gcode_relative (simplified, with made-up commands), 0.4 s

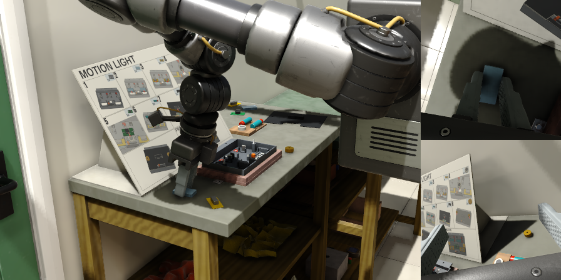R 497 -281 184, 82 57 -10, 55 -82 -19, 110. L 451 182 16, 26 5 -97, 19 -98 0, 21. Base. Camera -169 944 486, 55 -76 -35, -82 -58 -3

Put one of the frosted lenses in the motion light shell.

T2 G91 G1 X-1.1 Y-4.0 Z27.5 A0.0 B0.0 C-0.7 S17.2
